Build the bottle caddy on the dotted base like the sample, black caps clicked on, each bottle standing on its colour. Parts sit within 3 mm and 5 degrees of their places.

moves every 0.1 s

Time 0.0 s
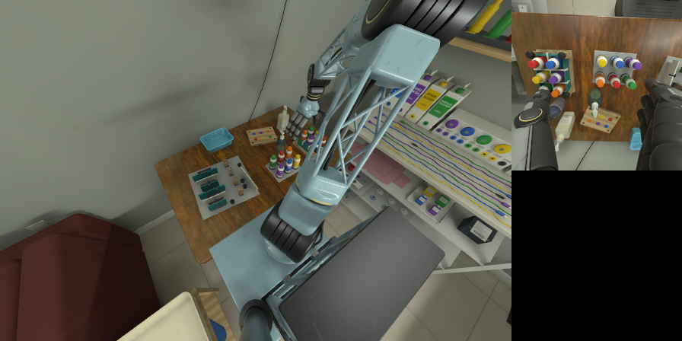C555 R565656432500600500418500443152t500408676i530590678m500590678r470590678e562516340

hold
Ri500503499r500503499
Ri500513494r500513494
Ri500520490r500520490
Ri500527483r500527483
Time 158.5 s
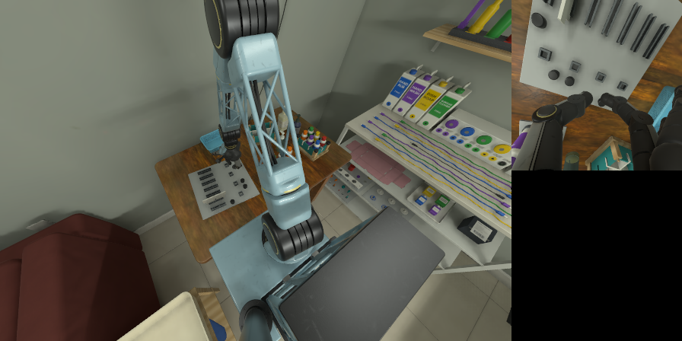C555 R464700399492599508427488568013t500481676i530625657m500517678r470625657e492524355

R479505448499515500500
R479506447499515500500e469497474
R479508448500514499500e467499475
R481510452500512500500e466502477
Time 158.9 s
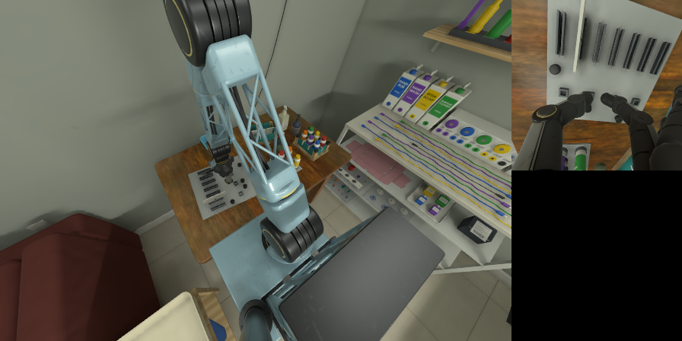C555 R456702378494599509443489581013t500481676i530625657m500517678r470625657e479523345

R484513459500511500500e466506480
R486516465500510500500
R490515475500507500500
R496512488
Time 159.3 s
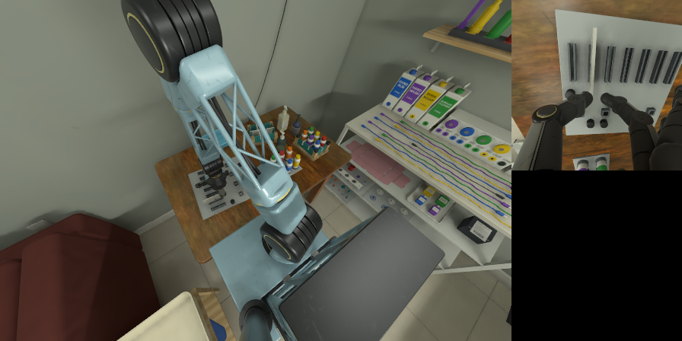C555 R450708365495599511454488588013t500481676i530625657m500517678r470625657e467526339

R499509495499501500500
hold
hold
R501500500
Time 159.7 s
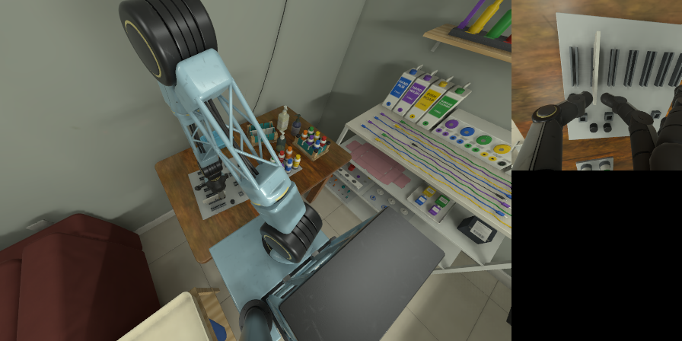C555 R450710363495599510455489589013t500481676i530625657m500517678r470624657e465527340

hold
hold
hold
R500506500
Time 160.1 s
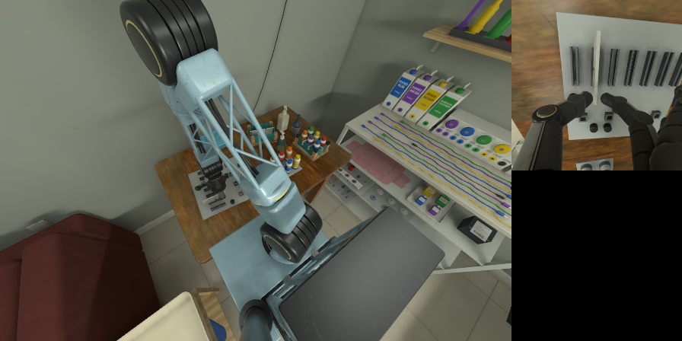C555 R450710363495599510455489589013t500481676i530625657m500517678r470625657e465528340

R500512501
R501516501
R500515501
R500512500
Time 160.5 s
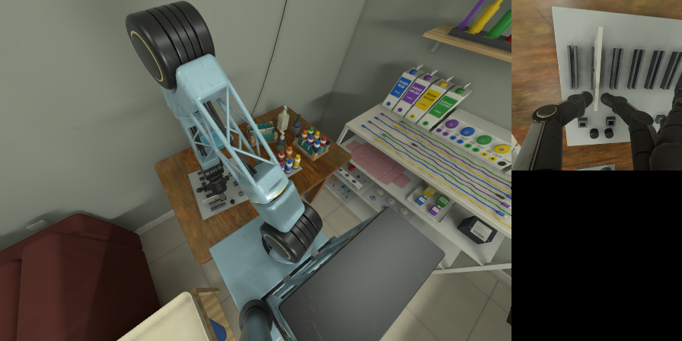C555 R450716363495599510455489589013t500481676i530625657m500517678r470624657e462532345

R500508500
hold
R500501500
hold
Rt500503501m500496500
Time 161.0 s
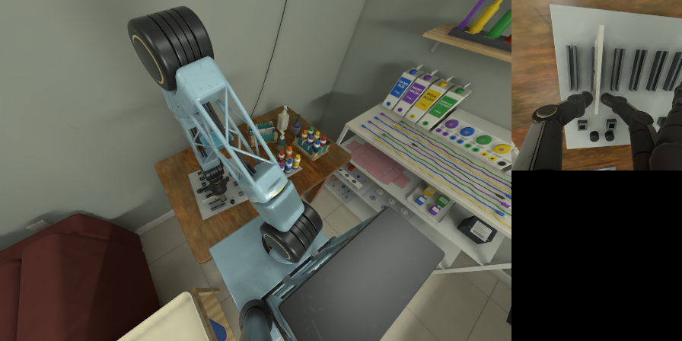C555 R450718363495599510455489589013t500481676i530625657m500517678r470624657e461534347

Rt500504501m500494500
Rt500505500m500494500
Rt500506500m500494500
Rt500506500m500494500
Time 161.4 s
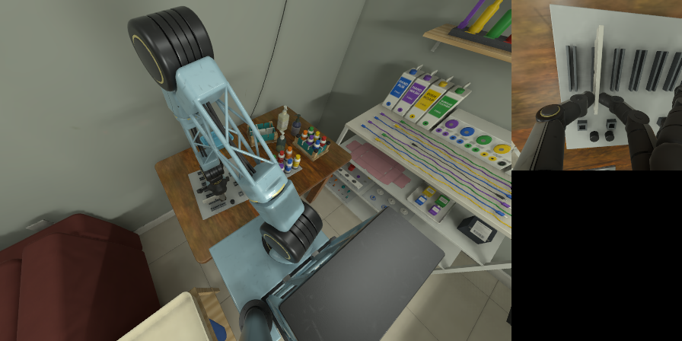C555 R450718363495599510455489589003t500485676i530625657m500512679r470625657e461534347

Rt500513494i500497503m500479490r500497503
Rt500525485i500493506m500460474r500494505
Rt500535477i500493506m500448459r500493506
Rt500534478i500492506m500450460r500492506
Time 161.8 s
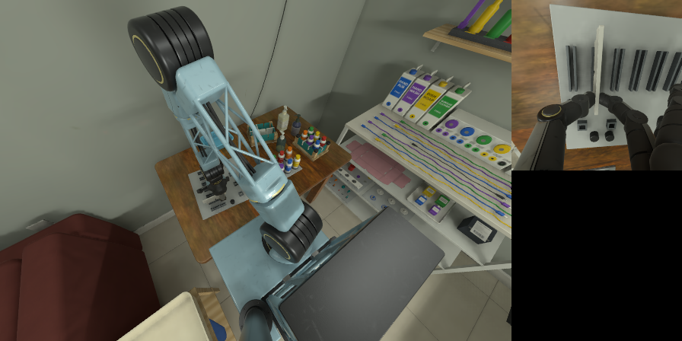C555 R450718363495599510455489589000t500488675i530619662m500510678r470619662e461534347

Rt500535479i500492506m500448460r500492506
Rt500534479i500492506r500492506
Ri500492505r500492505
Ri500492505r500492505
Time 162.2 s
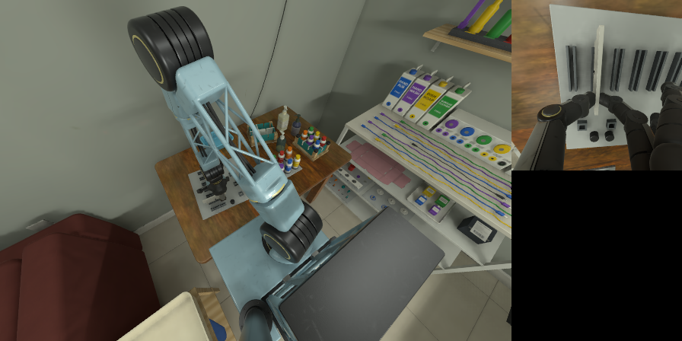C555 R450718363495599510455489589000t500488675i530610669m500510678r470610669e461534347

R501498500i500492505r500493504
R501491500i500492505r500492504
R501483501500501500500
R504478506500503500500r500494503
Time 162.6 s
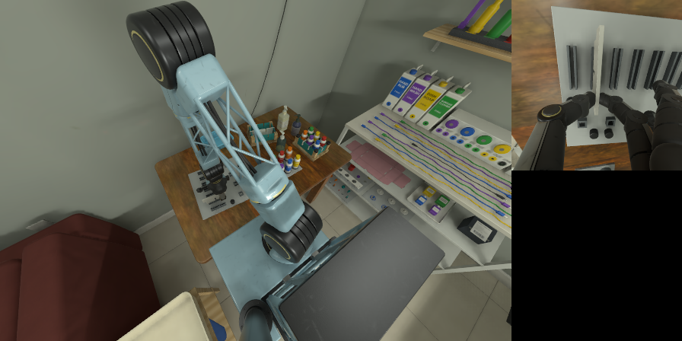C555 R450715363495599510455489589000t500488675i530600674m500510678r470600674e463531344

R509478515500507500500i500499500r500494503
R516478528500512500500
R522478539500516500500
R527479546500519500500i500497501r500499500
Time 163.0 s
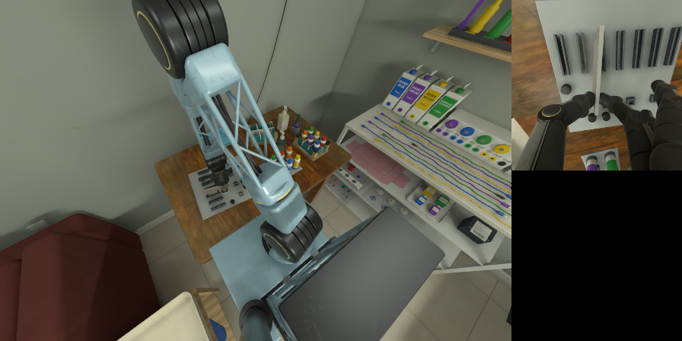C555 R456706373496599511469489594000t500488675i530599675m500510678r470595676e472525342

R529482548500520500500
R528484549500521500500i500496501
R528485549500520499500
R528486549500520499500
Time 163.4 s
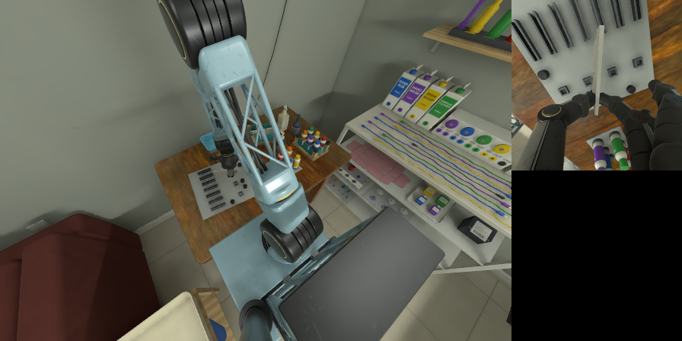C555 R467699393499599511496489599000t500488675i530594676m500510678r470594676e479522345

R528487548500520500500
R528488548501520500500
R528489549501520500500
R527489549501520499500
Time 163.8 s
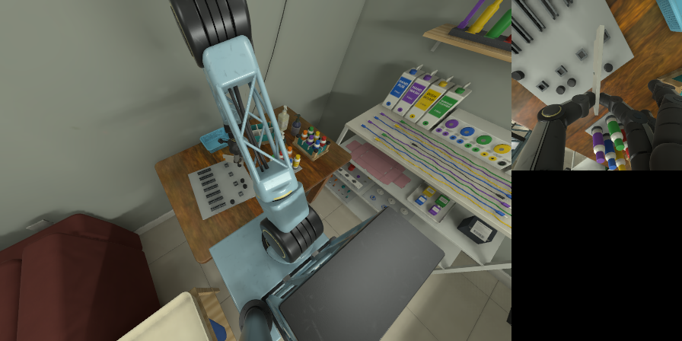C555 R478694412502599510524490596000t500488675i530594676m500510678r470594676e481524349

R528490549500521499500
R528491548500521500500
R528492549501520500500
R529492549501520499500
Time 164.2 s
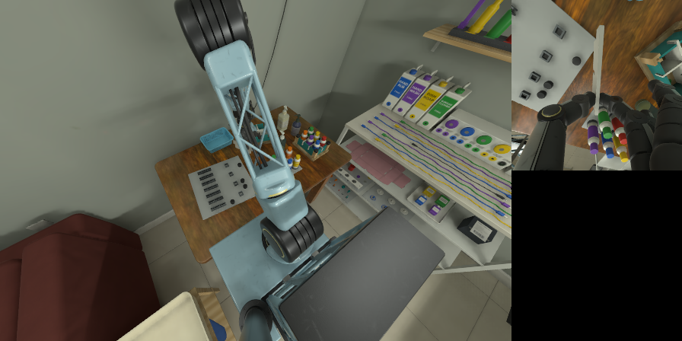C555 R490690432505599509551490586000t500488675i530594676m500510678r470594676e481529356

R528493549501520499500
R527494548501520500500
R528496548501520500500
R529497549501520500500
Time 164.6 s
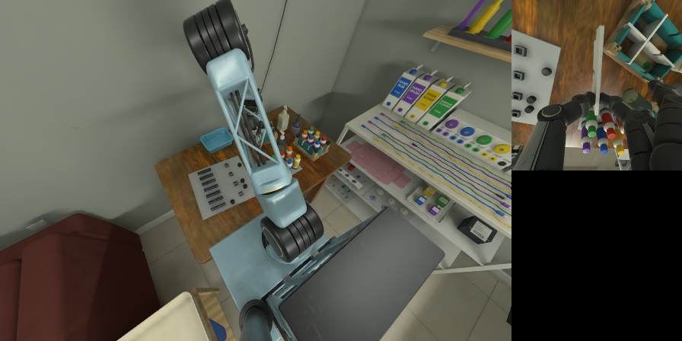C555 R501688452508599507573490568000t500488675i530594676m500510678r470594676e480537366

R528499549501520500500
R528500549501520500500
R528503548501520500500
R526507545501518500500
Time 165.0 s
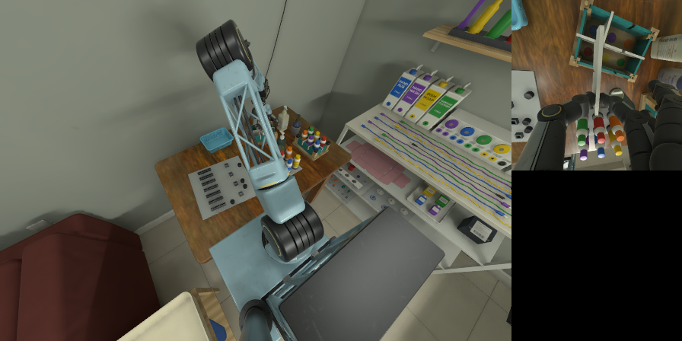C555 R512688471509599505589490545000t500488675i530594676m500510678r470594676e481550378

R524511540501517500500
R519515531501513500500t500534480m500448459
R513518523501510500500
R507517513
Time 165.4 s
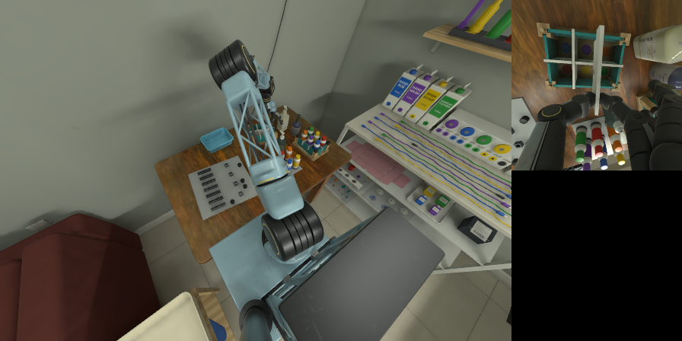C555 R520693484510599503596490526000t500488675i530594676m500510678r470594676e484563389

R504513506501502500500
R501506501
hold
R499500500
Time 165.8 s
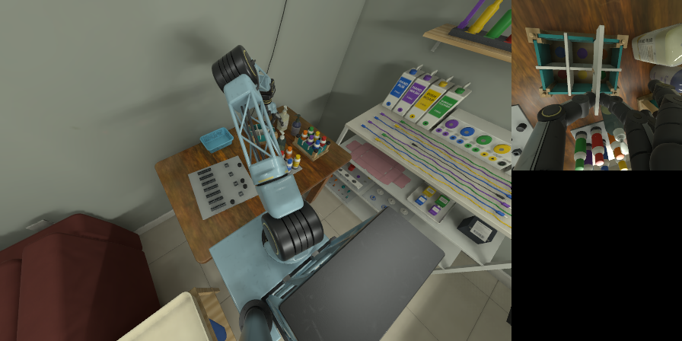C555 R521697486510599503596490525000t500488675i530594676m500510678r470594676e485566391

hold
hold
R499503499501500498500
R498507499501500497500
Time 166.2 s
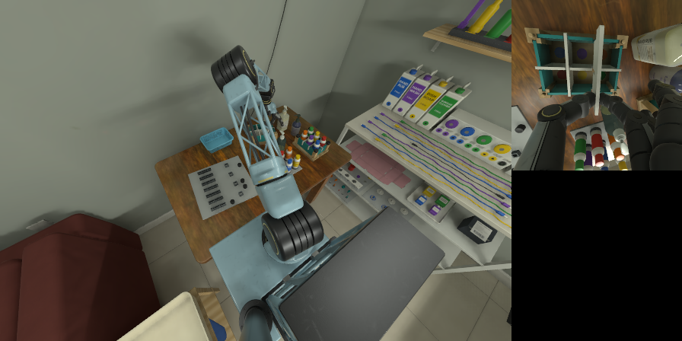C555 R520698486511599504596488525000t500488675i530594676m500510678r470594676e484566391

R498511499
R500513500
R501514500
R500514500
